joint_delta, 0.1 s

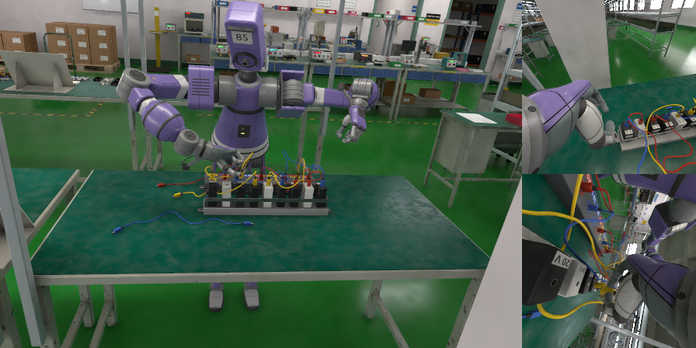R joints -45 131 48 110 6 35 -5, 462 -30 150, 53 71 -47, -81 59 0, 2, tips 17 34 106, 20 57 109, 7 46 62, -10 44 56. L joints 151 101 -102 127 96 -67 45, 408 314 262, 3 -46 -89, -99 -13 4, 9, tips 18 -30 106, 17 -65 108, 6 -43 74, -10 -40 66. Torso joints 411. Base. Camera 1668 -148 692, -90 13 -40, 11 99 7

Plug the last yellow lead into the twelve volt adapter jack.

R492499504494505508499498t501510495i501490494m500500500r500500500 L500500500500500500500501t500500500i500500500m500500500r500500500 B500500500
